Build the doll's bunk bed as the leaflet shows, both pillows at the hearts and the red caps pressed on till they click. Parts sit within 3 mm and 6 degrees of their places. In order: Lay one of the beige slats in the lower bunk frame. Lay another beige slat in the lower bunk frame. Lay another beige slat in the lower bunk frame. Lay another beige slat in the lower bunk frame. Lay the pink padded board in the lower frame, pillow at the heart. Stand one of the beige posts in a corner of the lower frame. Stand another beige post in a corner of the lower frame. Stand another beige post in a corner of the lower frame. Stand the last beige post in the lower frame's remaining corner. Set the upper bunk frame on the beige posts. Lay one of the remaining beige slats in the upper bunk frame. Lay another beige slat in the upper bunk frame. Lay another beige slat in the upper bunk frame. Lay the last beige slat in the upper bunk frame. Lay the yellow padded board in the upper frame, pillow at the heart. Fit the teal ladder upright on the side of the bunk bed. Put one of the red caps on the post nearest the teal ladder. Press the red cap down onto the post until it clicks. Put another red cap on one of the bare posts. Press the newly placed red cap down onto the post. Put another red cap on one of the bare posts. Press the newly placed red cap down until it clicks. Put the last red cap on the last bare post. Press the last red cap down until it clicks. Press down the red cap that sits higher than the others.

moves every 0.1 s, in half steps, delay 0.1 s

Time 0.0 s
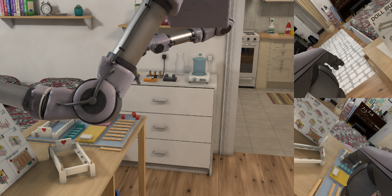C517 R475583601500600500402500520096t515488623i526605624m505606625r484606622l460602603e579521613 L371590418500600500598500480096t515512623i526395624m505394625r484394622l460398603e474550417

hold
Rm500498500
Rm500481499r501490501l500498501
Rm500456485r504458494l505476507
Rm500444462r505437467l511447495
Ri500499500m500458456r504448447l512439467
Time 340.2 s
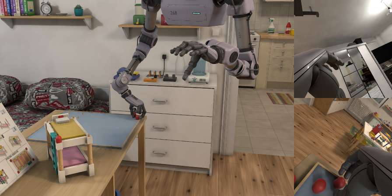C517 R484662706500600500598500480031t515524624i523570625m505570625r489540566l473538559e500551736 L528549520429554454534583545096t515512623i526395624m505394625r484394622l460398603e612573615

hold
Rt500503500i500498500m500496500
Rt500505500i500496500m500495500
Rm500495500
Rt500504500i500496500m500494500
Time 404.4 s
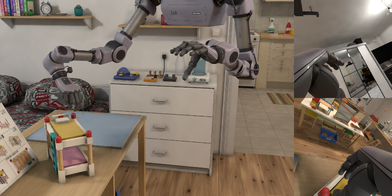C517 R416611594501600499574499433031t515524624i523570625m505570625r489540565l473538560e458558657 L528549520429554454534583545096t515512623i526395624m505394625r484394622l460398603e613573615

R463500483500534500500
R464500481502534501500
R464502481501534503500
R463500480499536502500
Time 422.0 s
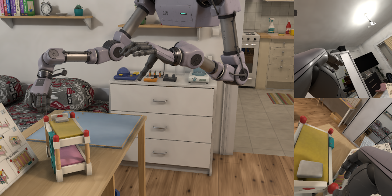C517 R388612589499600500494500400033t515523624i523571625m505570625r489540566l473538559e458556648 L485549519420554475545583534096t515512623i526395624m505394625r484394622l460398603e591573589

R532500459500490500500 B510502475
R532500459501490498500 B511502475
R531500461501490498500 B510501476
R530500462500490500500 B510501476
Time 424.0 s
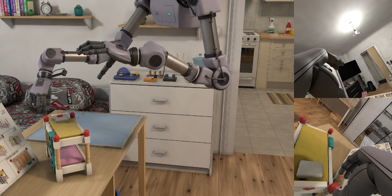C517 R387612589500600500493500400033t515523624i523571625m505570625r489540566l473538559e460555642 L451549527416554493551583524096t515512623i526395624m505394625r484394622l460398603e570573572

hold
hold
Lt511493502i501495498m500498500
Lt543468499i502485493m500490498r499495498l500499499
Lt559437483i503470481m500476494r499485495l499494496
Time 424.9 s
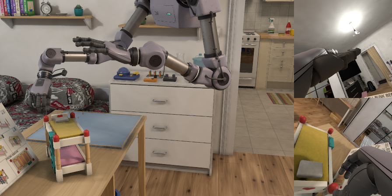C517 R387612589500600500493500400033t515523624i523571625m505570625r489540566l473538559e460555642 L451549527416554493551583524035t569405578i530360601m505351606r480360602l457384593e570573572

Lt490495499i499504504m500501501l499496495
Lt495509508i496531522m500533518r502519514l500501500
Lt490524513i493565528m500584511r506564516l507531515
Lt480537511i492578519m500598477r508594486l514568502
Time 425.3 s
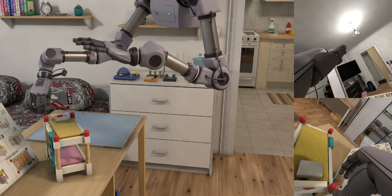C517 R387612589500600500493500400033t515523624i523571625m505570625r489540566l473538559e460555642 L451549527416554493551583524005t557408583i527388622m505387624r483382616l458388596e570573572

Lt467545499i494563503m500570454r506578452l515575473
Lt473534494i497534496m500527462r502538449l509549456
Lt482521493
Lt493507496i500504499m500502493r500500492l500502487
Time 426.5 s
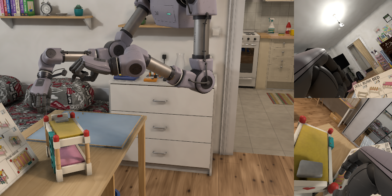C517 R387612589500600500493500400033t515523624i523571625m505570625r489540566l473538559e460555642 L431567526430571496571570508000t521456580i520453624m505456575r489460566l473463560e548575568

L410552519486526474500
L420546526487530477500
L430546533488532478500
L443548542490534479500
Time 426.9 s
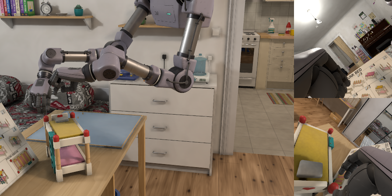C517 R387612589500600500493500400033t515523624i523571625m505570625r489540566l473538559e460555642 L416577530442581500581558489000t521456580i520453624m505456575r489460566l473463560e532573567

L458550549492536480500
L472552553493536481500
L480554556495536482500
L484550559497536483500
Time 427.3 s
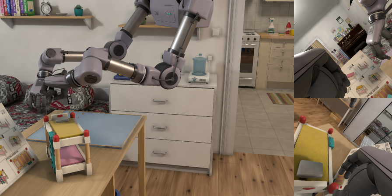C517 R387612589500600500493500400033t515523624i523571625m505570625r489540566l473538559e460555642 L408588540455589509582545466000t521456580i520453624m505456575r489460566l473463560e519569566

L490544558498536484500
L493538560499538487500
L497534558499538490500
L499528559500538493500
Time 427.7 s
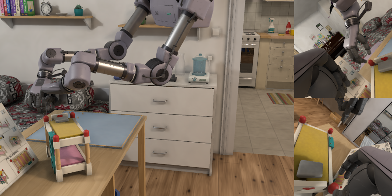C517 R387612589500600500493500400033t515523624i523571625m505570625r489540566l473538559e460555642 L406597553467593518574537444000t521456580i520453624m505456575r489460566l473463560e510565567

L502524559502536494500
R499508502 L503526557502536494500
R496520502 L502532554502534494500
R496528502500502500500 L501544542502526497500
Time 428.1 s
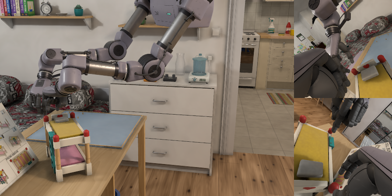C517 R387614589500600500493500400033t515523624i523571625m505570625r489540566l473538559e460555642 L407603565477594526559534427000t521456580i520453624m505456575r489460566l473463560e503561568

R497526501 L500554522501514498500
R503528499 L503560507
R500524500 L502552501
R499516502 L501534498
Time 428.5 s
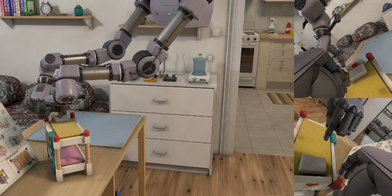C517 R387619589500600500492500400033t515523624i523571625m505570625r489540566l473538559e459554642 L407614570481594528552534422000t521456580i520453624m505456575r489460566l473463560e498558566

hold
L498500499
hold
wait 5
Rt500503500i500499500m500498500 L500508500
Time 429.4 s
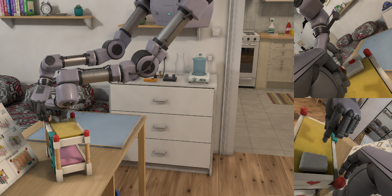C517 R387621590500600500492500400033t515523624i523571625m505570625r489540566l473538559e458554642 L407617570481594528552534422000t521456580i520453624m505456574r489460566l473463560e497557565

Rt500505500i500496500m500495500 L500514500
Rt500505500 L500516500
Rt500505500i500496500m500495500 L500516500
Rt500504500i500496500m500495500 L500516500
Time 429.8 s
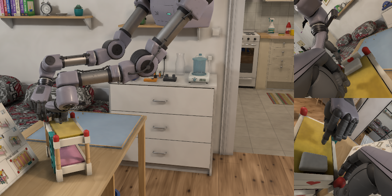C517 R387621589500600500492500400024t515528624i522567625m505566625r489540566l473538559e458554642 L407619570481594528552534422000t521456580i520453624m505456575r489460566l473463560e496556565

Rt500504500i500496500m500495500 L503514499
Rt500504500i500496500m500495500 L503510499
Rt500499500i500496500m500500499 L503508499
Rt500502499i500501500m500499499 L503510499
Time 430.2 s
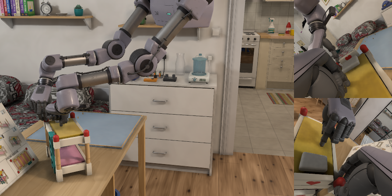C517 R387620589500600500492500400018t515529625i522563625m505562626r489540566l473538559e458554642 L407622570480594528552534422000t521456580i520453624m505456575r489460566l473463560e496555564

Rt500510497i500498499m500496498r500500499 L504512501
Rt501518495i500495498m500492498r500500497l500500497 L507516500
R502500501t502519494i499492498m500491497 L509518501
R503500499r500500497
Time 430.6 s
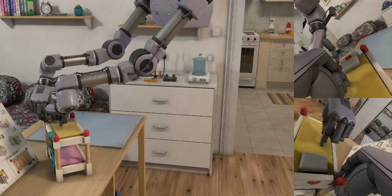C517 R387621589500600500492500400016t515532624i522563625m505562625r489540564l473538557e458554642 L407622570480594529552535422000t521456580i520453625m505456574r489460566l473463560e496555564

Rm500491496r500500497l500500498
Rt502518494i499492497l500500498
Rm500491496r500500497l500500498
Rt502519494r500501497l500501498
Rm500491496l500501498
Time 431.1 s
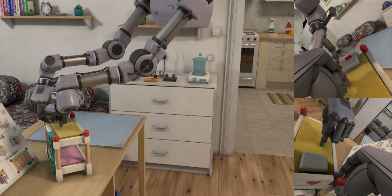C517 R387621589500600500492500400015t515532624i522562625m505561625r489540561l473538555e459554642 L407622570480594529552535422000t521456580i520453625m505456575r489460566l473463560e496556564

Rt503520493m500490496r500501497l500501498
R504500501
hold
Rr500501499l500501499
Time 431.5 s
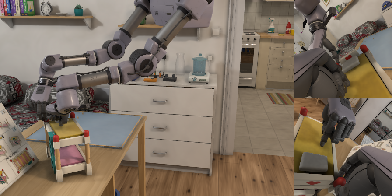C517 R387621589500600500492500400015t515532624i522562625m505561625r488542557l472539552e459554642 L407622570480594529552535422000t521456580i520453625m505456575r489460566l473463560e496556564

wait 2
R502498501
R500494500
hold
R499492497
R499490497
R497488498
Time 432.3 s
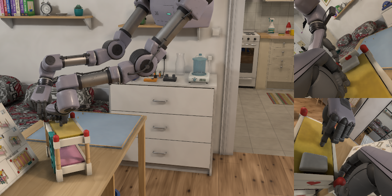C517 R387620589500600500492500400015t515532624i522563625m505561626r488542556l472540551e459554642 L407622570480594529552535422000t521456580i520453625m505456575r489460566l473463560e496556564

hold
Ri499492498r500501500
R504502501
hold
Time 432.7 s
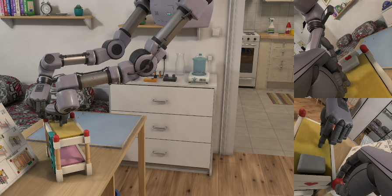C517 R386619589500600500492500400011t516534624i522561624m505559625r488543556l472540551e458553642 L407622570480594529552535422000t521456580i520453624m505456575r489460566l473463560e496555564

Rt501513496i500494498m500494497
Rt500501500i500500499m500501500 Li500499500
Rt500495502i500503501m500504502
Rt500494501i500504501m500505502
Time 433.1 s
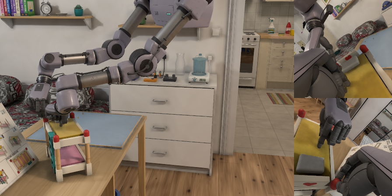C517 R386618589500600499492499400005t516538623i522559623m505557624r488543556l472540551e458553642 L407622570480594529552535422000t521456580i520454624m505456575r489460566l473463560e496556564

Rt500495501i500504501m500504501 Li500499500
Rt500496500i500503500m500503500
Rt500495501i500504500m500504500
Rt500492501i500505500m500507500r500498503l500499502
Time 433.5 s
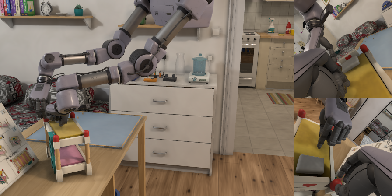C517 R386618589500600499492499400013t516534623i522563624m505561625r488543556l472540551e458554642 L407622570480594529552535422000t521456580i520454624m505456574r489460566l473463560e496556564

Rt499491502i500504501r500499505l500498505
Rt499492501r500499505l501498506
Rt500497501m500502501r500499505l500499505
Rt500501500r500499504l500499503 Li500498500
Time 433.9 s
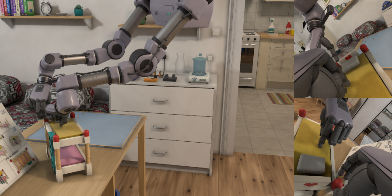C517 R386619589500600500492500400028t515524625i522567625m505567625r488542561l473538557e458554642 L407622570480594529552535422000t521456580i520454624m505456574r489460566l473463560e496556564

Rr500498504l500500502 Li500498500
R503504502r500499503 Li500497500
R503508502 Li500497501
R506510502 Li500496501
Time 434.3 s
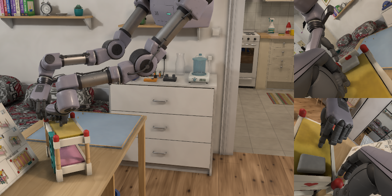C517 R387619589500600500492500400027t515526625i522567625m505568626r489540566l473538559e459554642 L407622570480594529552535422000t521456580i520453624m505456575r489460566l473463560e496556564

R504508501 Li500495501
R503508502 Li500495501
R503508502 Li501494501
R503506502
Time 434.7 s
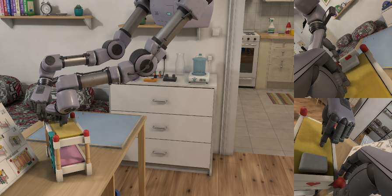C517 R387621589500600500492500400027t515526625i522567625m505568626r489540566l473538559e459554642 L407622570480594529552535422000t521456580i520452625m505456575r489460566l473463560e496556564

R503504502 Li501494501
Li501494501
Li501493501
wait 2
R501502503 Li501493501
hold
Li501493502
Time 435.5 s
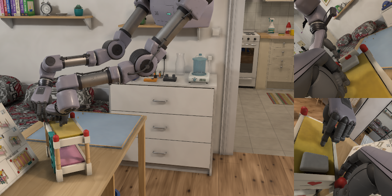C517 R387621589500600500492500400027t515526625i522567625m505568626r489540566l473538559e459554642 L408622569480594529552535422000t521456580i521451625m505456575r489460566l473463560e496556563

hold
Li501493501
Li501492502
Rt500505500i500496500m500496500
Rt500506500i500495500m500494500 Li501494501
Rt500506500i500495500
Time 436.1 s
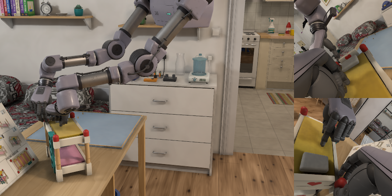C517 R387621589500600500492500400023t515528625i522566625m505566626r489540566l473538559e459554642 L408622569480594529552535422000t521456580i521450626m505456575r489460566l473463560e496556563

Rt500500499i499495500m500494500
Ri500495500m500494500
Ri499494500m500499500
Rt500509498i500497499m500497498
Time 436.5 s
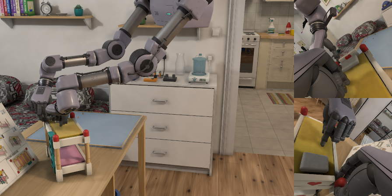C517 R387621589500600500492500400017t515528624i522560626m505560626r489540566l473538559e459554642 L408622569480594529552535422000t521456580i521450625m505456575r489460566l473463560e496556563

R502502504t502525492i499491496m500491495r500500498l500500498
Rt504536485i499485493m500484492r500500497
Rt503528490i499487495m500487494l500500497
Rt503526490i499487495r500500497
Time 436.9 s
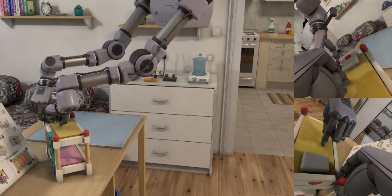C517 R387622590500600500492500400013t515532624i522559625m505560625r489540563l473538557e459554642 L408622569480594529552535422000t521456580i521450625m505456575r489460566l473463560e496556563

Rm500486493r500500497l500500498
Rl500500498
Rr500500497l500500498
hold
R500498500r500501497l500501498
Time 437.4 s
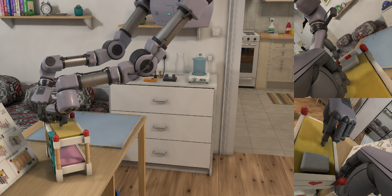C517 R387622590500600500492500400013t515532624i522559625m505560625r489540560l473538554e459554642 L408622569480594529552535422000t521456580i521450625m505456575r489460566l473463560e496556563

R500496500
R499494502
R499490502t503529488i499485494m500485493r500501499l500501498
R497490501t503533485i499483493m500483491r500501499
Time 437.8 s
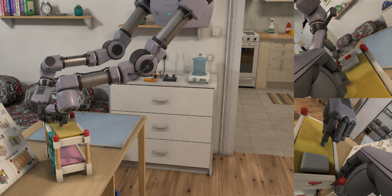C517 R387621590500600500492500400013t515532624i522559625m505560625r488541557l473539553e459554642 L408622569480594529552535422000t521456580i521450625m505456575r489460566l473463560e496556563

Rt504536483i499481492m500481490r500501499
Rr500501499l500501499
hold
hold
R498494499t502519493i499490496m500490495
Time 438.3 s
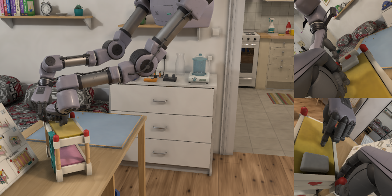C517 R387621590500600500492500400013t515532624i522559625m505561626r488543556l472540550e458554642 L408622569480594529552535422000t521456580i521450625m505456575r489460566l473463560e496556563

R500498500t500500499i500499500m500499500
R502500501t500499500i500501500m500501500l500499500
R502502504i500501500
Rt500501500i500501500m500501500 L504514505
Rt500501500i500501500m500501500 L504510505
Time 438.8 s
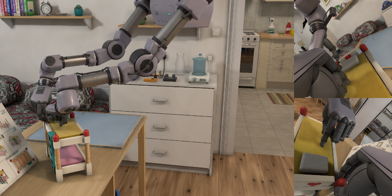C517 R387621589500600499492499400018t515529624i522561625m505562626r488543556l472540550e459554642 L408622569480594529552535422000t521456580i521450625m505456574r489460566l473463560e496555563

Rt500497499i500505499m500505499r500499501l500500501 L502506504
Rt500493500i501510500m500509499r500498505l500499504 L499502504
Rt500493500i501509500r500497506l500499506 L499498504
Rt500496500i500505500m500504500r500498506 L498494503
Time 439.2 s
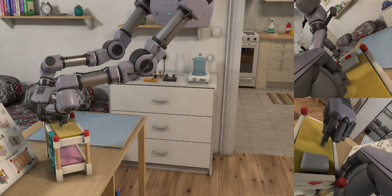C517 R387621590500600500492500400028t515525624i522568625m505569625r488541559l473539553e459554642 L407622570481594528552534422000t521456580i521450625m505456575r489460566l473463560e495555564

Ri500501500r500500505l500499505
Rr500500504 Li500501500
Li500503499
Rl500500501 Li500503499
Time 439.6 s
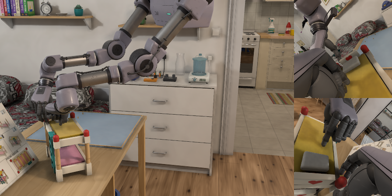C517 R387621590500600500492500400033t515523624i523571625m505571625r489540565l473538559e459554642 L407621570481594528552534422000t521456580i521450626m505456575r489460566l473463560e496556564

Li500503499
hold
R499500497
hold
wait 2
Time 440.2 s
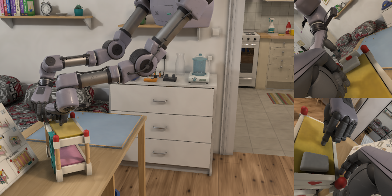C517 R387621589500600500492500400033t515523624i523571625m505571625r489540566l473538559e458554642 L407621570481594528552534422000t521456580i520453624m505456574r489460566l473463560e496555564

R500480500 L500484500
R500460500 L500468500
R500450500 L500458500
R500454500 L500458500
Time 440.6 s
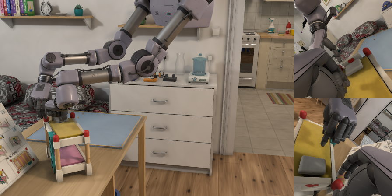C517 R387616589500600500492500400033t515523624i523571625m505571625r489540566l473538559e460554642 L407617570481594528552534422000t521456580i520453624m505456574r489460566l473463560e497557565

R500470500 L500460500
R500488500 L500468500
L500480500
hold
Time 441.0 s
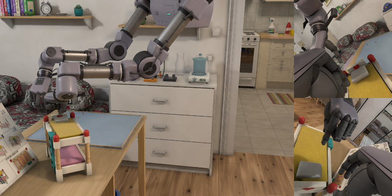C517 R387611590500600500492500400033t515523624i523571625m505571625r489540566l473538559e461555642 L407609570481594528552534422000t521456580i520453624m505456575r489460566l473463560e499558567

hold
hold
R502478516501502498500t500498500i500503500m500502500 L500478493500494500500
R504456537501504498500t500494500i501506500m500506500 L501458481500488500500
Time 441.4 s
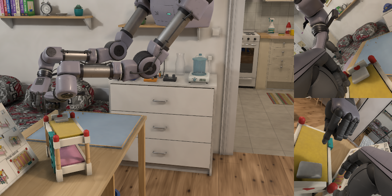C517 R387611590500600500492500400033t515523624i523571625m505571625r489540566l473538559e461555642 L407609570481594528552534422000t521456580i520453624m505456575r489460566l473463560e499558567

R511452570502512501500t500491500i501509500m500509500 L498458463501478503500
R519466594500520500500t500489500i501510500m500511500 L498472448499468504500
R526470609501526498500t500488500i501511500m500511500 L499476440498462506500
R526472613501528498500t500488500i501511500m500511500 L499476440498460506500
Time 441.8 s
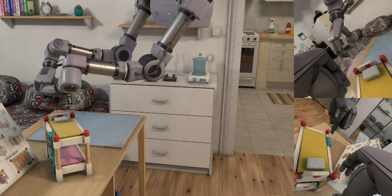C517 R390602605500600500482500402053t515513624i524581625m505581625r489540566l473538559e466562649 L407601561474594524565535433000t521456580i520453624m505456574r489460566l473463560e503561567

R523472609501526498500t500488500i501511500m500511500 L501472438500460507500
R523472609501526498500t500489500i501511500m500511500 L505466438501462510500
R523472609500526500500t500489500i501508500m500511500 L509460439501462513500
R522474601498524499500t500489499i501510500m500511500 L511456440502462516500
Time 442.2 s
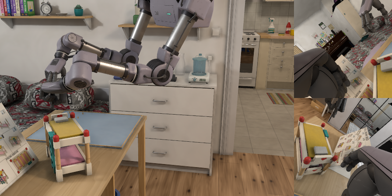C517 R395595630500600501461500408085t515497624i525597625m505597625r489540566l473538559e476570674 L407593546461591514580540455000t521456580i520453624m505456575r489460566l473463560e513567566

R518480582499520497500t500491499i501508499m500510500 L513452444503464517500
R512486561501514498500i501506499m500506500 L518448445505466518500
R508492532500508500500 L528448447505466518500
L542450451507464519500
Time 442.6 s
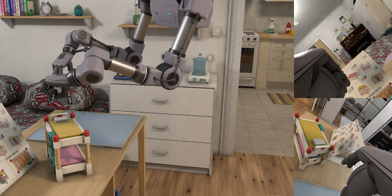C517 R397591643500600500451500413096t515488623i526604625m505606626r489540566l473538559e479570691 L411582535448585505583551477000t521456580i520453624m505456575r489460566l473463560e522570565

L555454460508466520500
L568456466512468522500
L579454476513472523500
L587450481514472526500
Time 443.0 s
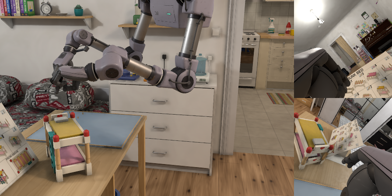C517 R397591643500600500451500413096t515488623i526605624m505606626r489540566l473538559e479570691 L424572527436576498577564500000t521456580i520453624m505456575r489460566l473463560e539574567

L590442491514476526500
L588436498513480528500
L583434502511484527500
L576436505512488525500
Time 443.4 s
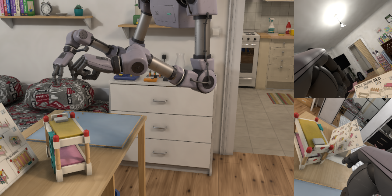C517 R398591643500600500451500413096t515488623i526605624m505606626r489540566l473538559e479570691 L441558526423563494562577517000t521456580i520453624m505456575r489460566l473463560e559574570

L560448507510492521500
L544462506506494516500
L522480503503496509500
hold
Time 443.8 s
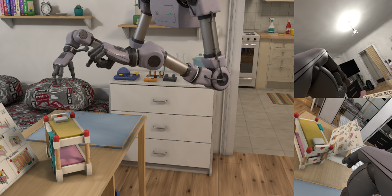C517 R398591643500600500451500413096t515488623i526605624m505606626r489540566l473538559e479570691 L451550527417555493552582523000t521456580i520453624m505456574r489460566l473463560e569573571

L500500500
hold
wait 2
Lt500499502i500497501
Lt499500515i502482504m500499511r500501505l500500501
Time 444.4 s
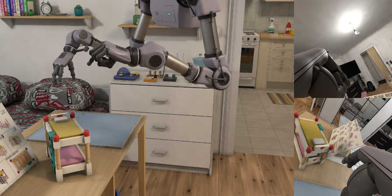C517 R398591643500600500451500413096t515488623i526605624m505606626r489540566l473538559e479570691 L451549527416554493551583524000t521456580i520453624m505456574r489460566l473463560e570573572

Lt497517537i503466505m500489532r500499524l501502514
Lt495545541i505450500m500461547r499473550l499490538
Lt495552527m500441538r496446550l492458547
Li502478496m500448518r495437529l487437529
